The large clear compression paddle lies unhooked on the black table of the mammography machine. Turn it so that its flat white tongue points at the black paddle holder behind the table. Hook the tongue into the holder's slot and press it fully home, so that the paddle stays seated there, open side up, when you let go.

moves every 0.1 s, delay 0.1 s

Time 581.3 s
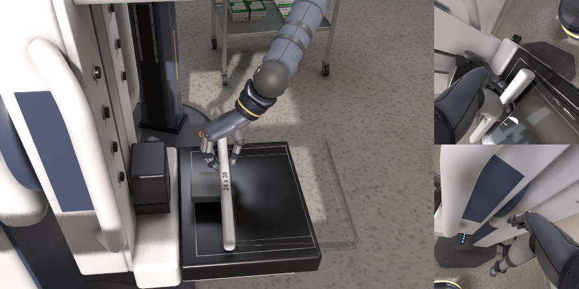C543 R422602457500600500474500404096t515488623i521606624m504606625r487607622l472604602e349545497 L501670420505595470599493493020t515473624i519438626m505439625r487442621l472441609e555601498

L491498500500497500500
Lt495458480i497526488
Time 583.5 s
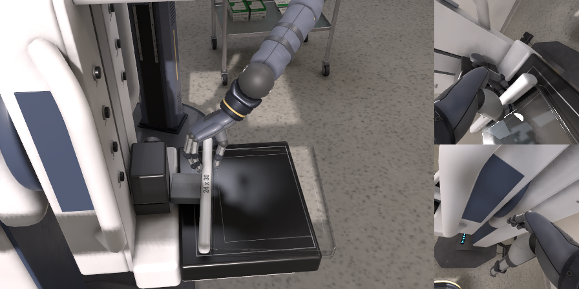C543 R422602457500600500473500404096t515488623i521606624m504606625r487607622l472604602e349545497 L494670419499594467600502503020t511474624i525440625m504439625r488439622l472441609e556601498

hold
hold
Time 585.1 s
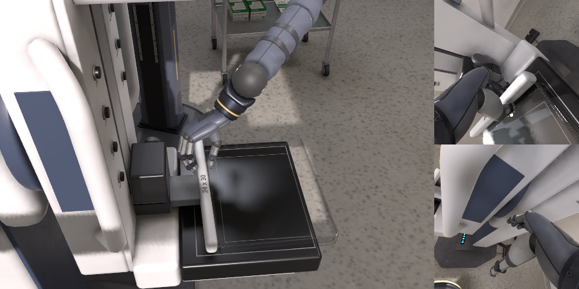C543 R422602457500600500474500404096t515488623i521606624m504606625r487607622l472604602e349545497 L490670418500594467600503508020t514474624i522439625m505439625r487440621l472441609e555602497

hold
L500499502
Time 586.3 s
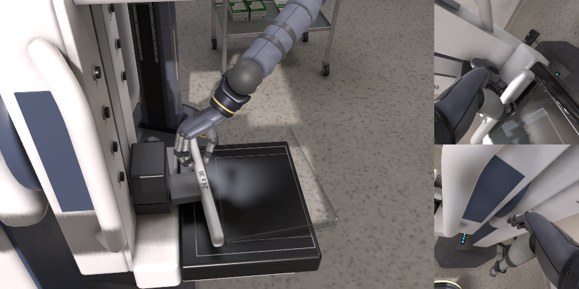C543 R422602457500600500474500404096t515488623i521606624m504606625r487607622l472604602e349545497 L488670421500594467600503508019t517473624i519438625m505439625r488442620l472441609e555602498

hold
Lt505457479i501526488m500512494r501505498
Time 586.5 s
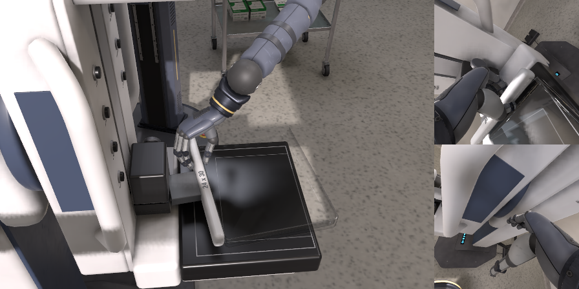C543 R422602457500600500474500404096t515488623i521606624m504606625r487607622l472604602e349545497 L488670421500594467600503508019t517473624i519438625m505439625r488442620l472441609e555602498

L501499500499502501500
L502499501499504501500
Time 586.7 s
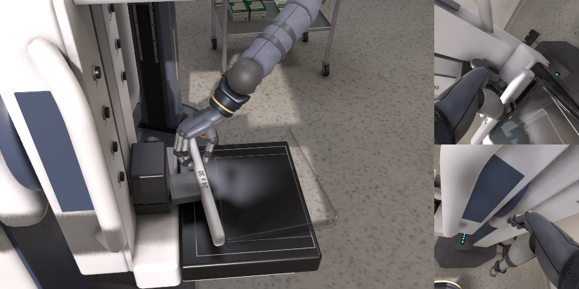C543 R422602457500600500474500404096t515488623i521606624m504606625r487607622l472604602e349545497 L488670421499594466600503507019t518473624i521438625m505440625r488442620l472441609e555602498

L504499502500505501500
L505499503500505501500
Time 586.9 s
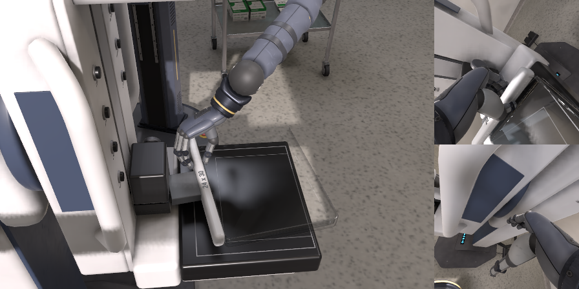C543 R422602457500600500473500404096t515488623i521606624m504606625r487607622l472604602e349545497 L488669421497594466600504503019t519472624i522437626m505439625r488442620l472441609e555602498

Lt502459480i498529486r500504499
hold
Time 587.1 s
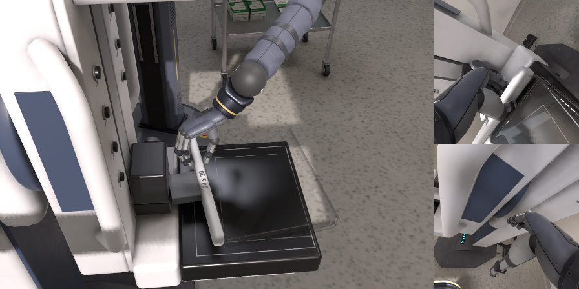C543 R422602457500600500473500404096t515488623i521606624m504606625r487607622l472604602e349545497 L489669421496594466600504501019t519472624i521437626m505439625r488442621l472441609e555602498

R500499501
Lr501505498
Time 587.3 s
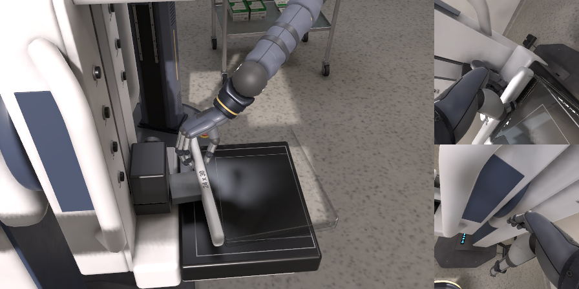C543 R422602457500600500474500404096t515488623i521606624m504606625r487607622l472604602e349545497 L489669421496594466600504501019t518472624i521437626m505439625r488442621l472441609e555602498

hold
L500500504
L500500506t501459480
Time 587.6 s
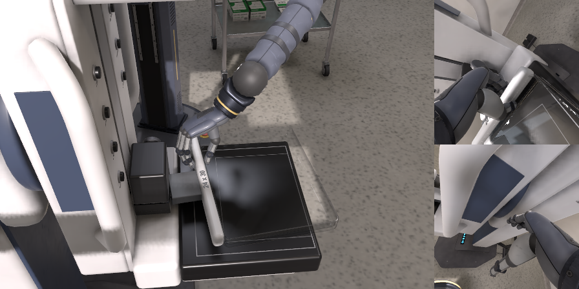C543 R422602457500600500474500404096t515488623i521606624m504606625r487607622l472604602e349545497 L489670421496594466600504501019t518472624i521437626m505439625r488442621l472441609e556602498

hold
hold
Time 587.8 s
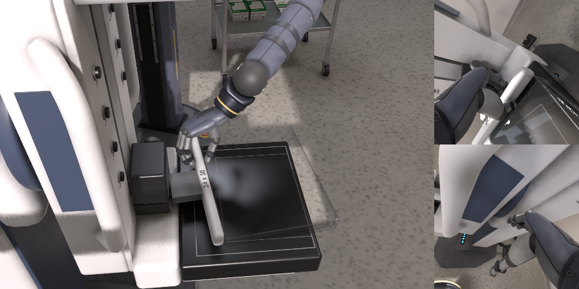C543 R422602457500600500474500404096t515488623i521606624m504606625r487607622l472604602e349545497 L489670422496594466600504501019t518472624i521437626m505439625r489442621l472441609e556601499

R500500501
hold
L500499502500501500500t500459481
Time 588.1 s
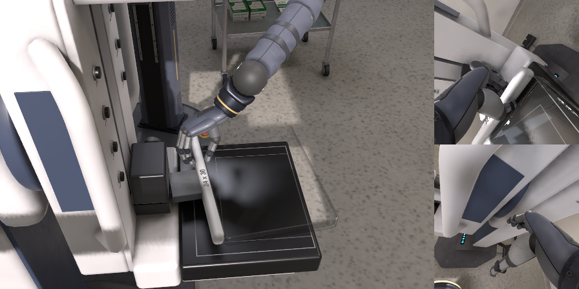C543 R422602457500600500474500404096t515488623i521606624m504606625r487607622l472604602e349545497 L489670422496594466600504501019t518472624i521437626m505439625r489442621l472441609e556601499

L501499501500504500500
L502499499500508500500
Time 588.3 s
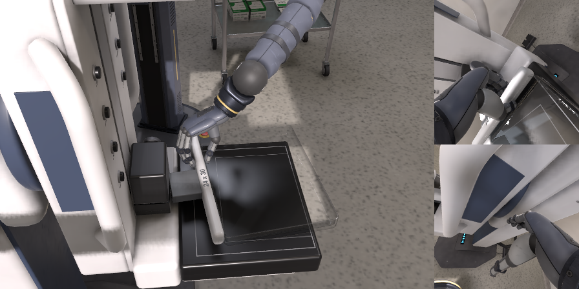C543 R422602457500600500474500404096t515488623i521606624m504606625r487607622l472604602e349545497 L489670422496594466600504498019t518472624i521437626m505439625r489442621l472441609e556602498

L503499498500509500500
L503499497500508500500
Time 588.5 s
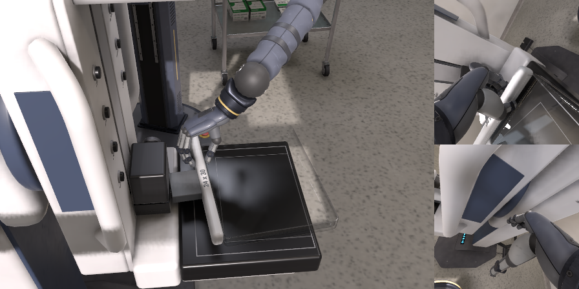C543 R422602457500600500474500404096t515488623i521606624m504606625r487607622l472604602e349545497 L490670421494594467600504492019t519472624i521436626m505439625r489443621l472441609e555603498

L502499497500507500500
L501498497500506501500t497460481m500513493
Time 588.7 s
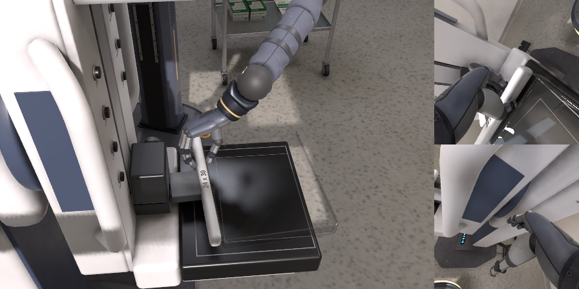C543 R422602457500600500474500404096t515488623i521606624m504606625r487607622l472604602e349545497 L490670421493594467599503487019t520472624i521436626m505439625r489443620l472441609e554604497

L500499498
L500499499
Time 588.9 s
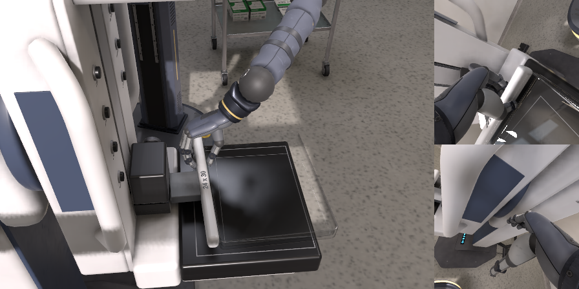C543 R422602457500600500474500404096t515488623i521606624m504606625r487607622l472604602e349545497 L491670420491594467599504485019t520472624i521436626m505440625r489443620l472441609e554604496

hold
hold
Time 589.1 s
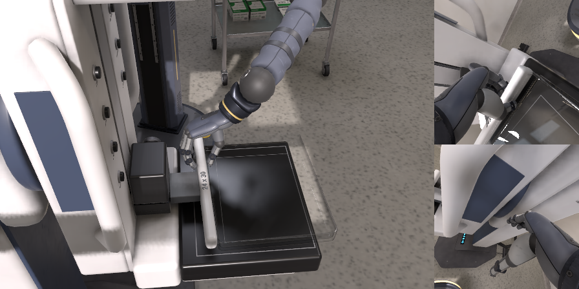C543 R422602457500600500474500404096t515488623i521606624m504606625r487607622l472604602e349545497 L491670420491594467599504485019t519472624i521436626m505440625r489443620l472441609e554604496

Lt496460481r500503499
hold
L498498500
L496498500
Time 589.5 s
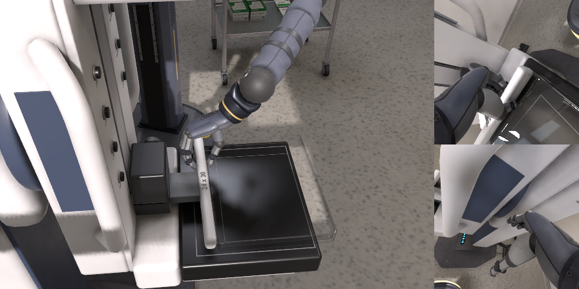C543 R422602457500600500474500404096t515488623i521606624m504606625r487607622l472604602e349545497 L491670420491594467599504485019t519472624i521436626m505439625r488443621l472441609e554604496

L495499499t495460481
L494499498
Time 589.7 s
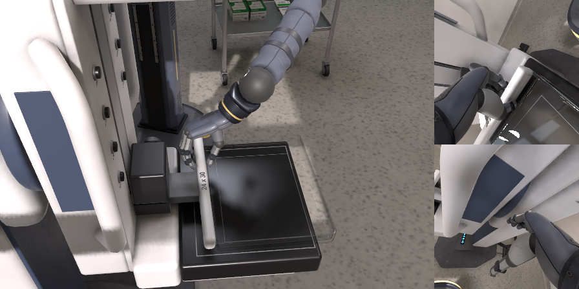C543 R422602457500600500474500404096t515488623i521606624m504606625r487607622l472604602e349545497 L490670420491594467599504485019t519472624i521436626m505440625r488443621l472441609e553605496

L494498498
L494499497
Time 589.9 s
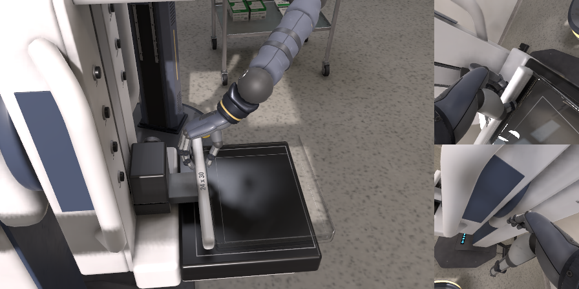C543 R422602457500600500474500404096t515488623i521606624m504606625r487607622l472604602e349545497 L489670420492594467599504485019t519472624i521437626m505440625r488443621l472441609e553605495

Lt494460481
hold
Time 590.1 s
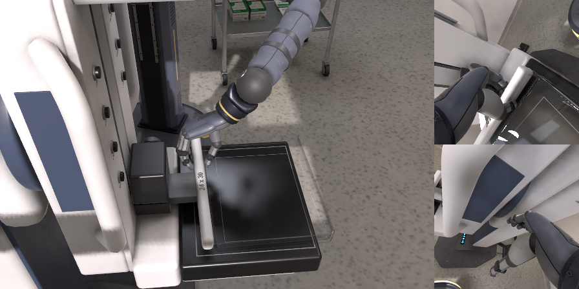C543 R422602457500600500474500404096t515488623i521606624m504606625r487607622l472604602e349545497 L489670419492594468599504485019t519472624i521437626m505440625r488443621l472441609e553606495

hold
L498500498500501500500t496478493i499516495m500506497r500502500
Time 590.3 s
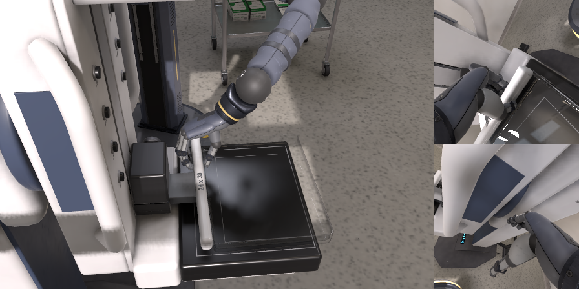C543 R422602457500600500474500404096t515488623i521606624m504606625r487607622l472604602e349545497 L489670419492594468599504485019t519472624i521437626m505440625r488443621l472441609e553606495

L499499498t501500500i500500501m500501500r500501500
Lt500501500i500498500m500499500r500498500l500498500
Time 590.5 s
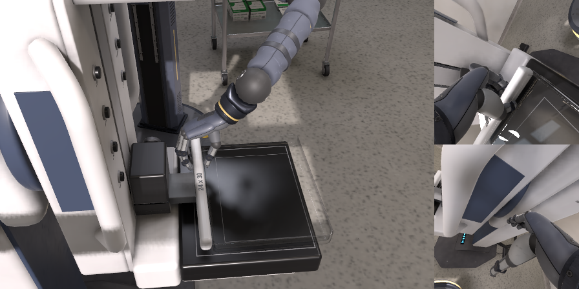C543 R422602457500600500474500404096t515488623i521606624m504606625r487607622l472604602e349545497 L489669419492594468599503485020t519473624i521436626m505439625r488443621l472441609e552606495

Lt499502500i500497500m500497500r500497500l500497500
Lt498502499i500496499m500496500r500495500l500495500
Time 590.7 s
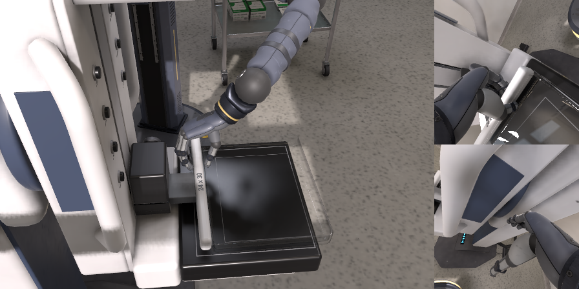C543 R422602457500600500473500404096t515488623i521606624m504606625r487607622l472604602e349545497 L488669419492594468599503484024t521476624i521435626m505439625r488442621l472440609e552606494

Lt497505499i500493499m500491500r500489500l499489500
L500495501t496503500i500495500r500489500l500488500
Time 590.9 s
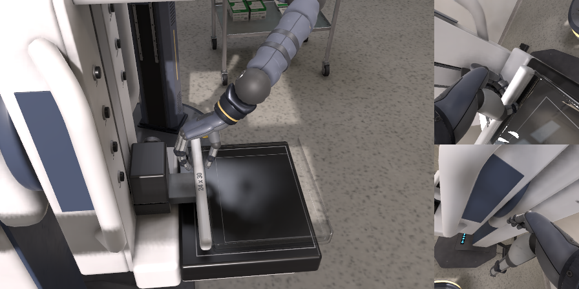C543 R422602457500600500473500404096t515488623i521606624m504606625r487607622l472604602e349545497 L488669419491594468599504484028t520477624i521432626m505436625r488439621l472437609e552606494

L501489501t496501500m499495500
L503479499t497499501r499497501
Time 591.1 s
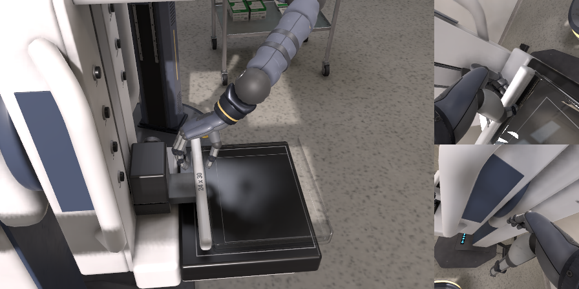C543 R422602457500600500474500404096t515488623i521606624m504606625r487607622l472604602e349545497 L488668419491594468599504484036t517480624i521428626m505430625r488430621l472428609e553605495

L507472496
L517476491503497499500t500498500e502489499
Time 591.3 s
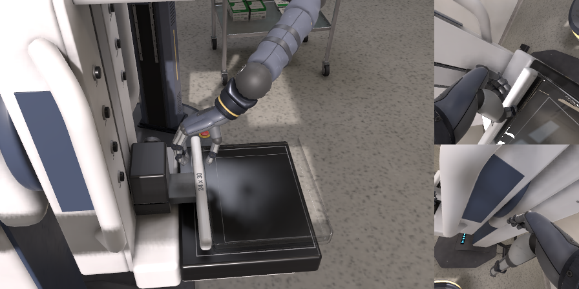C543 R422602457500600500474500404096t515488623i521606624m504606625r487607622l472604602e349545497 L489662418491594468599504484036t515479624i521428626m504429625r488429622l472426609e554603495

L525486486506493499500t500499500e499492495
L529497482508490498500t500499500
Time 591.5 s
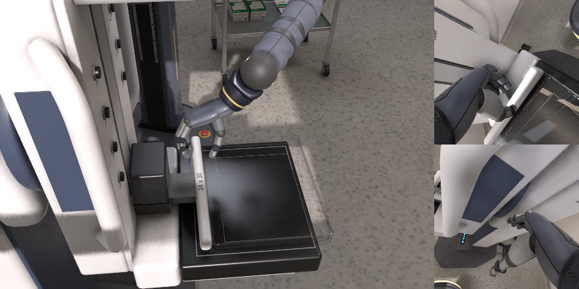C543 R422602457500600500474500404096t515488623i521606624m504606625r487607622l472604602e349545497 L494658416493595470599503488035t515478624i521428626m504429625r487429622l472426609e554601494

L530506481510488498500
L528513482510488498500
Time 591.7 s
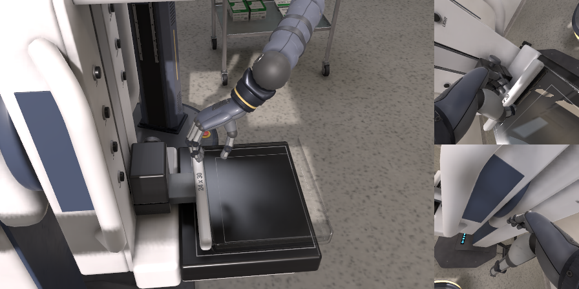C543 R422602457500600500474500404096t515488623i521606624m504606625r487607622l472604602e349545497 L501658412496597476600503496034t515478624i521428626m504429625r487429622l472426609e552602492

L524519483508490498500
L517526487504494498500
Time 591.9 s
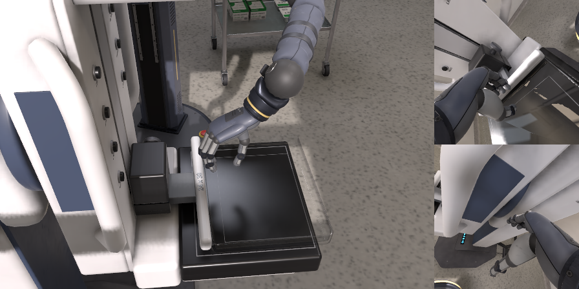C543 R422602457500600500474500404096t515488623i521606624m504606625r487607622l472604602e349545497 L507661409499599483600502505034t515478624i521428626m504429625r487429622l472426609e549604489

L509528492501498499500
L502523496500499499500
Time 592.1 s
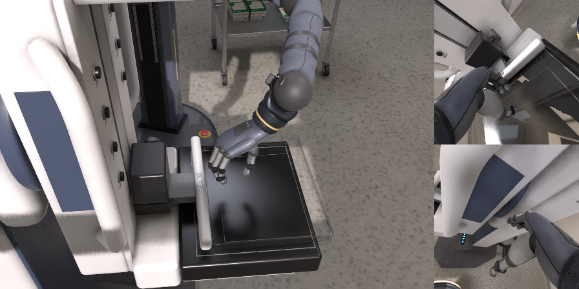C543 R422602457500600500474500404096t515488623i521606624m504606625r487607622l472604602e349545497 L510668406501599486600501509034t515478624i521428626m504429625r487429622l472426609e547607487

L498515499
L498506500
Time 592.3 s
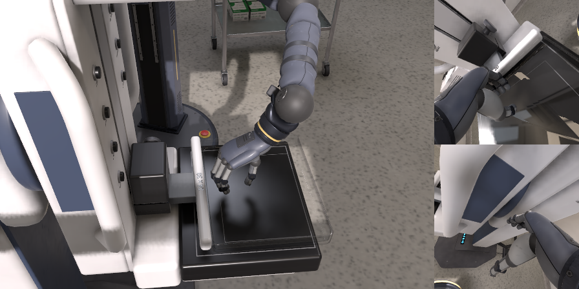C543 R422602457500600500474500404096t515488623i521606624m504606625r487607622l472604602e349545497 L510672406501599486600500509034t515478624i521428626m504429625r487429622l472426609e546609487

L499501500
hold
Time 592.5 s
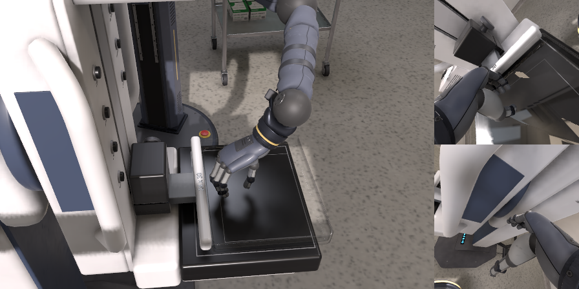C543 R422602457500600500474500404096t515488623i521606624m504606625r487607622l472604602e349545497 L510673406501599486600500509034t515478624i521429626m504429625r487429622l472426609e546609487

Li500500499
L499500500
L497500500
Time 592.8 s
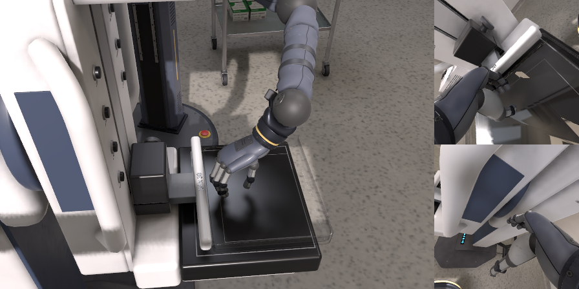C543 R422602457500600500474500404096t515488623i521606624m504606625r487607622l472604602e349545497 L510673406501599486600500509034t515478624i521429625m504429625r487429622l472426609e546609487

L493500499
L488500499i500500501
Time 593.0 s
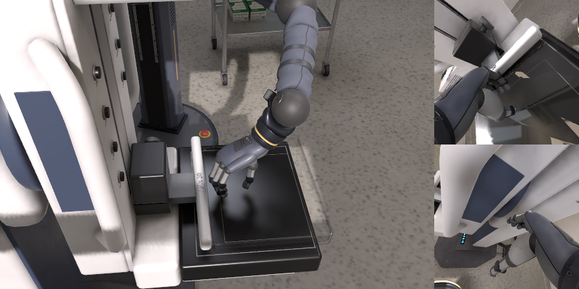C543 R422602457500600500474500404096t515488623i521606624m504606625r487607622l472604602e349545497 L508673405501599486600500509033t515478624i521429625m504429625r487429622l472426609e546609486

L484500499
L482500499
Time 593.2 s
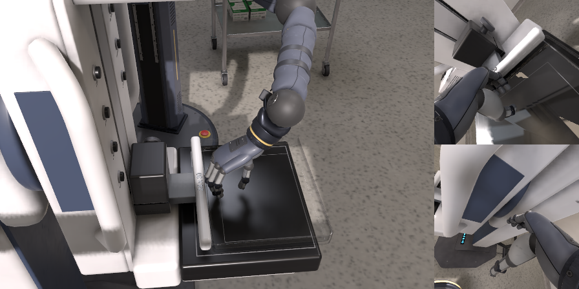C543 R422602457500600500474500404096t515488623i521606624m504606625r487607622l472604602e349545497 L505673405501599486600500510031t515478624i521429626m504434624r487429622l472426609e545609486

L479501498m500495501
L477501498m500493501
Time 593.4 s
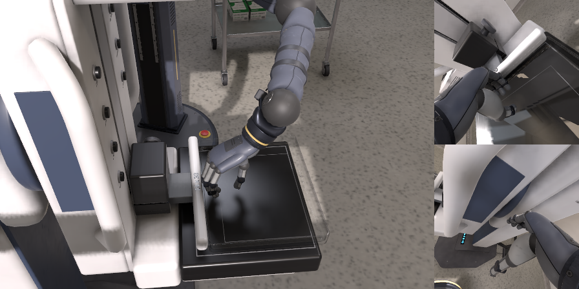C543 R423602457500600500474500404096t515488623i521606624m504606625r487607622l472604602e350545497 L503673405501599485600500510031t515478624i521429626m504434624r487429622l472426609e544610485

L475501498m499492501
L476501498m499491501
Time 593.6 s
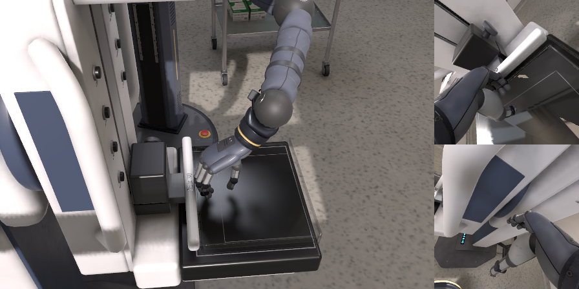C543 R422602457500600500474500404096t515488623i521606624m504606625r487607622l472604602e349545497 L499673404501599485600501510031t515478624i521429626m504434624r487429622l472426609e543611484

L477501499m499490502
L479501499m500490502
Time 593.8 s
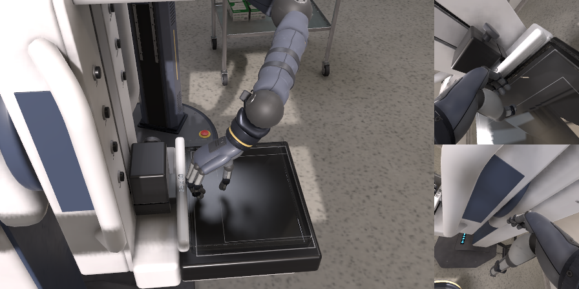C543 R422602457500600500473500404096t515488623i521606624m504606625r487607622l472604602e349545497 L495673404501599485600501510032t515478624i521429626m504433625r487429622l472426609e542611483

L482501499m500489501e494500493
L485501500e495499494
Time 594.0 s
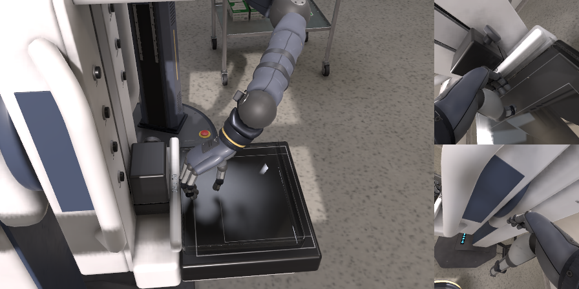C543 R423602457500600500474500404096t515488623i521606624m504606625r487607622l472604602e349545497 L493673404501599485600501510031t515478624i521429626m504434625r487429622l472426609e542611483

L485502500m499486501e495501495
L484502500m499484502
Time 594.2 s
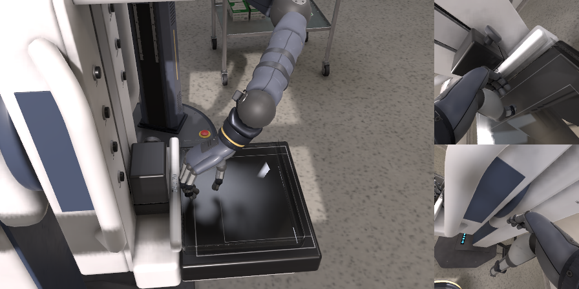C543 R423602457500600500474500404096t515488623i521606624m504606625r487607622l472604602e350545497 L492673404500599485599501510030t515478624i521429626m504436624r487429622l472426609e542611483

Lm499481502
Lm499479502
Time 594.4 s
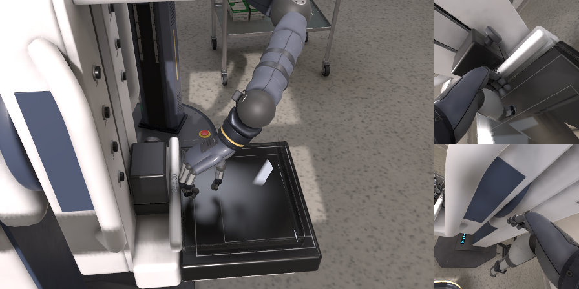C543 R423602457500600500474500404096t515488623i521606624m504606625r487607622l472604602e349545497 L492672404500599485599502510030t515478624i521429626m504437624r487429622l472426609e542611483

Lm499477502
L487502499t500502500i500497500m499473502r500497500l500498500
L491502500t500511500i500488500m499467501r500489500l500490500
